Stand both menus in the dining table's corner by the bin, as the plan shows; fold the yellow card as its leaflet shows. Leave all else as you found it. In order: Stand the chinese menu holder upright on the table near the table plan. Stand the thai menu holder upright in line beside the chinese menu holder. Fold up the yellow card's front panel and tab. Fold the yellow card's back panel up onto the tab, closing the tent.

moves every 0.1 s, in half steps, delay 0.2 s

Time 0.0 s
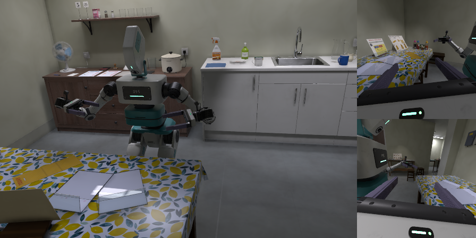C523 R351652672591507459458508410128e315691756 L469664631402507483482483597128e542692709

hold
E510497
E534489
E562480
E580474
E577475
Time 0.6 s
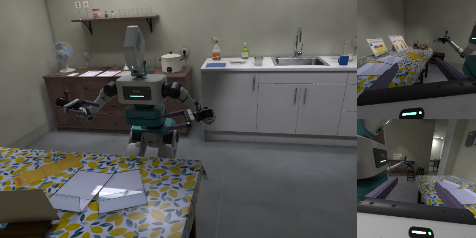C523 R351652672591507459458508410128e315691756 L469664631402507483482483597128e542692709

E554483
hold
hold
hold
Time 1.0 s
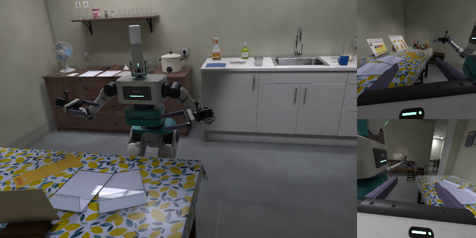C523 R351652672591507459458508410128e315691756 L469664631402507483482483597128e542692709

hold
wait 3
R500492500e500492500 L500492500e500492500
R500478500e500478500 L500478500e500478500
R500464500e500464500 L500464500e500464500
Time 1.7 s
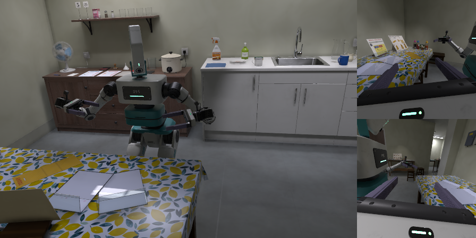C523 R351652672591507459458508410128e315691756 L469664631402507483482483597128e542692709

R500452500e498456500 L500452500e502456498
R500448500e494452497 L500446500e503454496
R500452500e496456497 L500452500e503456496
R500460500e500460500 L500460500e500460500
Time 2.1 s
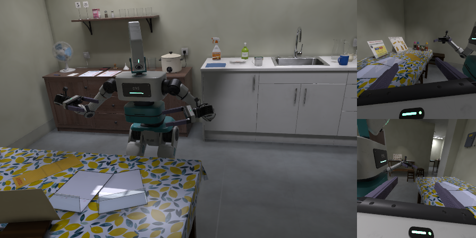C523 R351644672591507459458507410128e314684756 L469656631402507483482483597128e542685709

R500462500e502462500 L500462500e500462502
R500460500e500460500 L500460500e500460500
R500462500e500460500 L500462500e500460500
R500468500e504464503 L500468500e497464504
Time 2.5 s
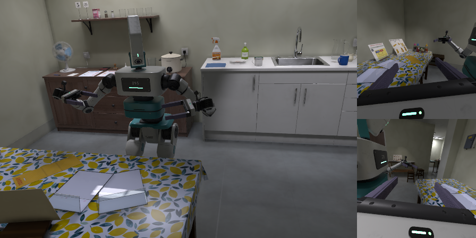C523 R351635673591507459458508410128e314674756 L469646631402507483482483597128e543676708

R500480500e507472503 L500480500e495472505
hold
hold
hold
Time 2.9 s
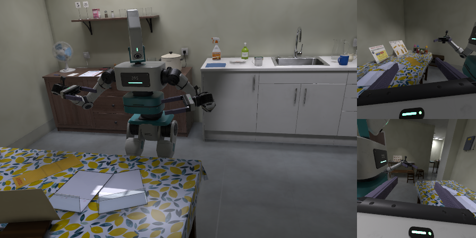C523 R351628673591507459458507410128e315666756 L469639631402507483482483597128e542668709

hold
hold
B500500501
B501500505
L500500500 B502500510
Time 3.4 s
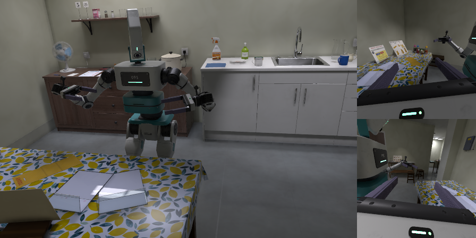C523 R351628673591507459458508410128e315666756 L469640631402507483482483597128e542668709

B504500516
B505500522
R500500498 B506500528
L502500500 B507500533
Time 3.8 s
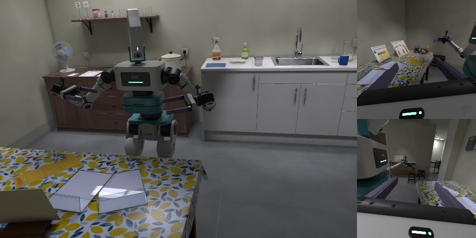C523 R353628668592507462461507408128e313666749 L472640631402507480479483596128e543668713

B508500538
B509501543
B510501549
B511501553
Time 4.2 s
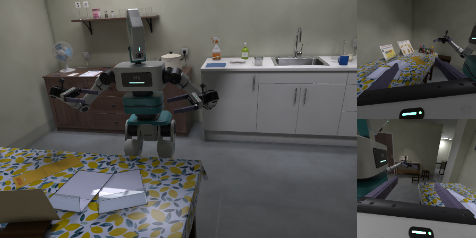C523 R359628659595507471470508405128e312666737 L481640633405507471470483594128e544668720

B512500557
B513500562
L500500500 B514501566
R503500499 B514501569
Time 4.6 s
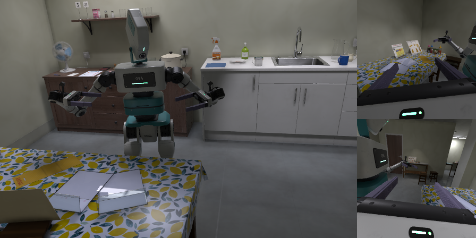C523 R373628641599507489488508401128e313666706 L498640638412507454453483587128e544668737

B515501572
B516501575
R500500500500500500500 L500500500 B516501577
B516501580
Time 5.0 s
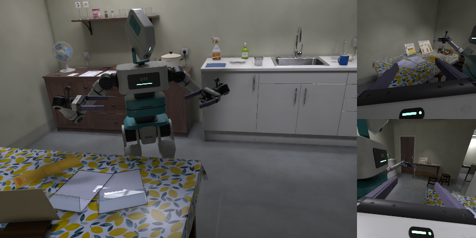C523 R394628625599507510510507401128e322666675 L517640649424507436436483575128e539668755

B517502582
B518502583
B518501584
B517501584
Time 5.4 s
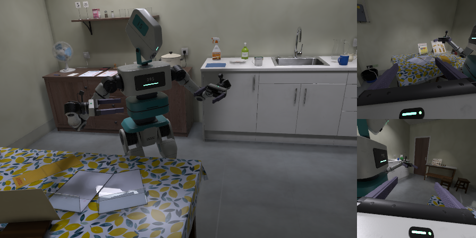C523 R421628612594507535534507406128e339666642 L534640665442507419419483557128e530668774

B517501584
B518502584
B518502584
B517501583
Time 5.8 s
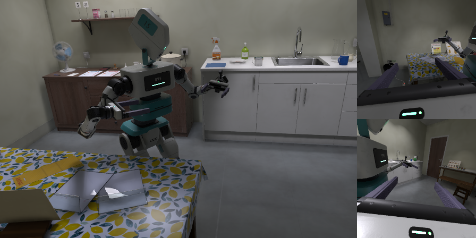C523 R452628606582507557557507418128e365666614 L548640686464507407408483534128e516668791

R500500500 B517501582
B517501580
B516501578
B515501575
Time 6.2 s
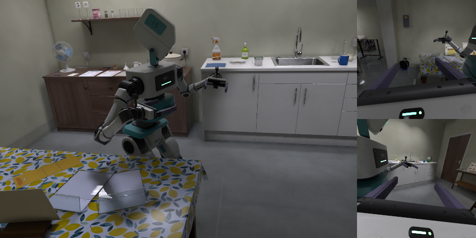C523 R484628608564507576576507435128e397666594 L556640710489507401402483510128e498668803

B515501572
B515501569
B514501565
B513501561
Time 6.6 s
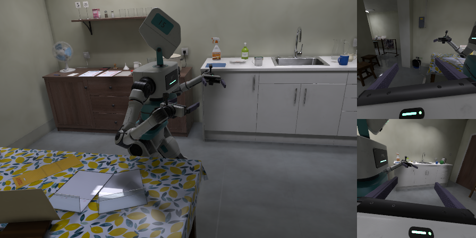C523 R510628616546507589588508454128e428666583 L557640732512507401402483487128e481668809

B512501557
B511500553
B510500548
B509500543
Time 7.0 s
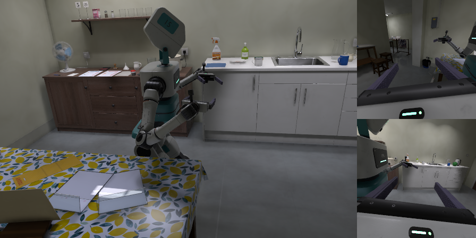C523 R530628627529507596595508471128e455666580 L555640750530507405406483470128e466668812

R498500499 B508501538
B507501533
L501500498 B506500528
B504500522
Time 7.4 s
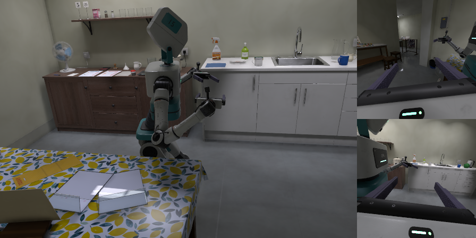C523 R542628637516507598598508483128e472666580 L552640762542507409411483458128e456668812

B503500516
R499498497 B502500510
B501500505
B502500499
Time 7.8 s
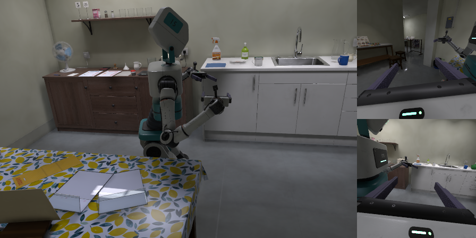C523 R547628642510507599599508489128e479666581 L550640767547507412414483453128e452668812

B506500494
B512500489
R502502501 B518500484
B524499480
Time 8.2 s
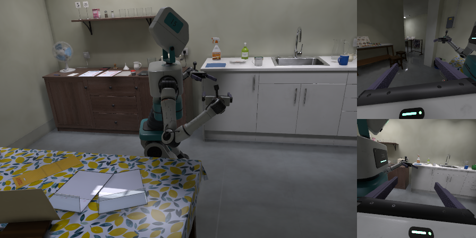C523 R549627641511507599599507488128e481666581 L552640767546507412413483453128e456668812

L503500499 B529499475
R501500498 B533499470
B538499466
B543499462
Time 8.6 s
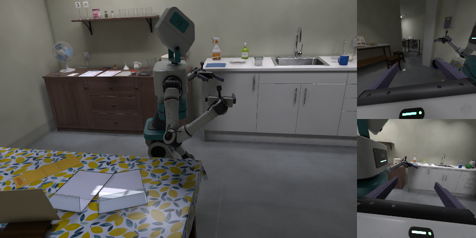C523 R555628637517507598598507483128e483666580 L565640762541507409411483458128e470668812

L501500498 B547498458
B551498454
L501500498 B555497450
B558497447
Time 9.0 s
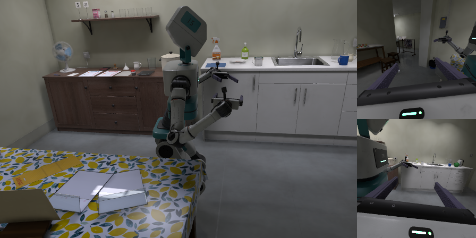C523 R565628627528507596596507472128e488666579 L590640749530507405407483469128e502668811

B561497444
B564497442
B567496440
R500502498 B569496438
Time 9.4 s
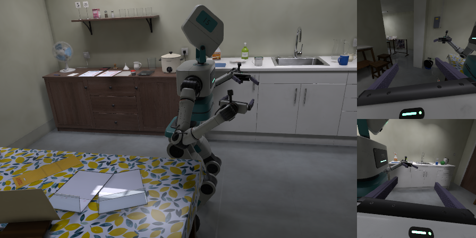C523 R578628611543507590590507457128e494666576 L622640727515507401403483484128e545668802

B571496436
B572496435
R500500500 B573496435
B573495434
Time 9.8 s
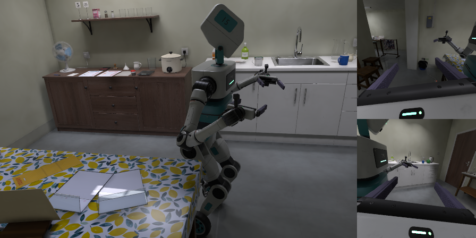C523 R591628586561507579578507438128e502666570 L659640691493507400402483506128e606668777

B573495434
B573495434
B572496435
B571496436
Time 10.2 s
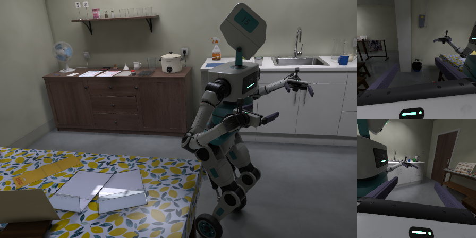C523 R597628564574507567566507425128e506666564 L683640655476507403404483523128e641668754

B569496438
B567496439
B565497441
B563497444
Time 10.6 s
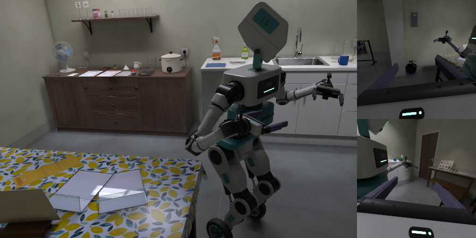C523 R600628536587507549548508413128e511666555 L703640606455507411412483543128e687668707

B559497447
B556497450
B552498453
B548498456
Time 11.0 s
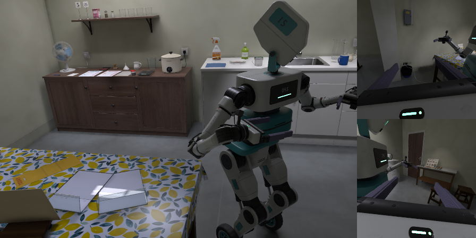C523 R597628514594507533533508406128e513666548 L711640565441507420420483558128e712668669

B543499460
B539499465
B535499469
B530499473
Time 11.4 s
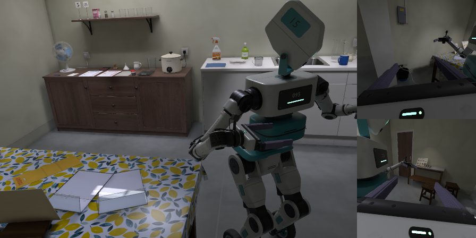C523 R593628498598507521520508402128e514666543 L712640534431507428428483568128e726668638

B524499478
L500500503 B519500483
R501500501 L502500504 B514500488
R503500500 B508500493
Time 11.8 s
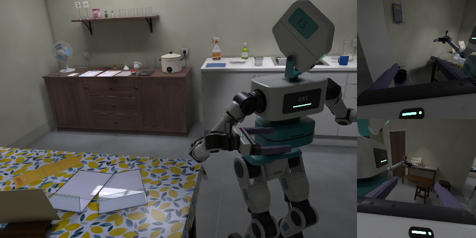C523 R589628489599507513513508401128e514666540 L711640516425507434434483573128e733668620

B503500497
B501500496
B502500492
B503500486
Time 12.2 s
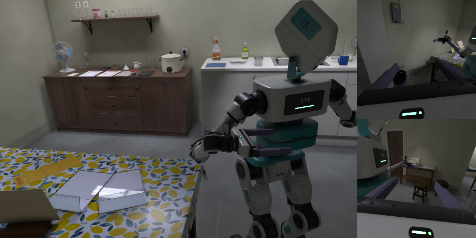C523 R589628486599507512511507401128e514666540 L711640511424507435435483574128e734668616

B505500481
B507500475
L498500499 B508500470
B509500465
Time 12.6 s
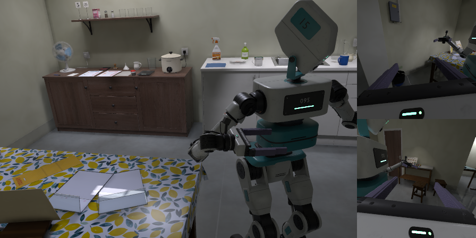C523 R584628487600507507506507400128e512666544 L708640506421507439439483577128e736668608

R499500502 B510500460
B512499455
B513499451
R498500499 L499500497 B514499447
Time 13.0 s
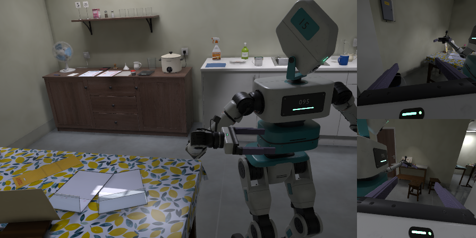C523 R575628488600507495495507400128e510666554 L700640493415507448448483584128e739668590

B515500442
B516499438
R500500500 B517499435
B517499432
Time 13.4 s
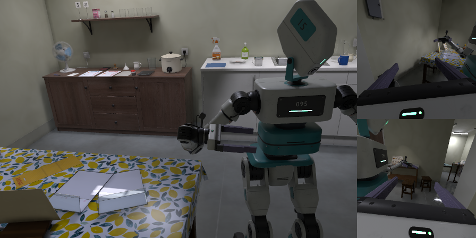C523 R563628491598507481480507402128e508666564 L687640477408507461460483590128e740668571

B518499428
B519498425
L498500500 B520498423
B520499421
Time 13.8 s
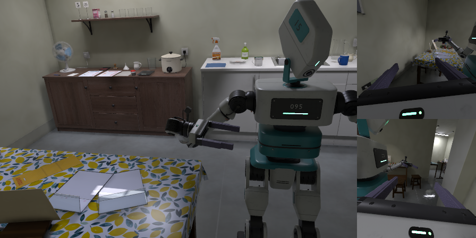C523 R546628498592507461460507408128e508666581 L665640459402507481480483596128e737668539

R500500502500500500500 L500500500500500500500 B521499419
B521498417
B522498416
B522498415
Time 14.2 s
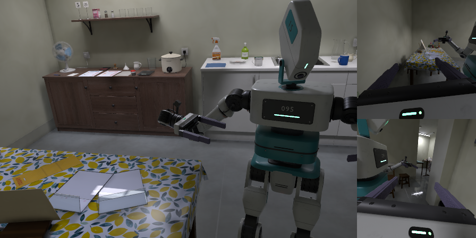C523 R530628511580507440439507421128e513666600 L635640444400507505504483598128e724668504

R502500500500500500500 B522499415
B521499415
R500500500 B521498415
B522498415
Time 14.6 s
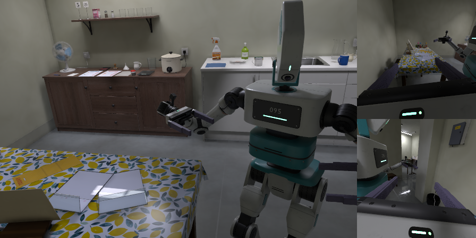C523 R514628531559507419419507442128e526667623 L596640436406507534533483593128e695668465

B522498417
L500500500 B521499418
B520499420
B520498422
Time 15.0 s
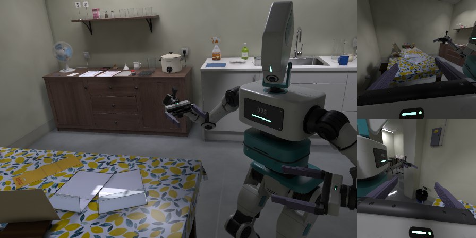C523 R507628549539507408408508462128e537667635 L565640438416507554553483583128e672668446

B520498424
B519499426
B518499430
B517499433
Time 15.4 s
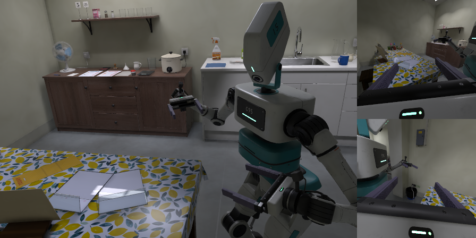C523 R503628569516507401401507485128e553667646 L534640448432507573571483568128e640668430

B516499437
B515499440
B514499444
R498500499 L501500498 B513500449
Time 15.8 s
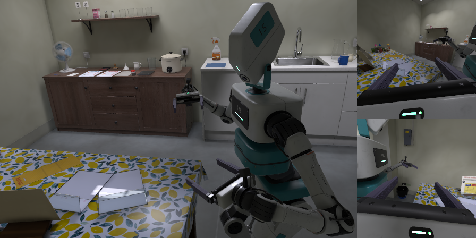C523 R505628589493507401401507508128e573667652 L507640464450507587585483550128e603668422

B512500453
B511500458
B510499463
B509499468
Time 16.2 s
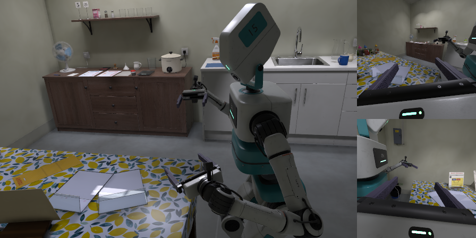C523 R508628600479507402403508521128e582667653 L493640476463507593591483538128e585668421

B507500473
R501500498 B505500478
L503500499 B504500483
L502498499 B503500489
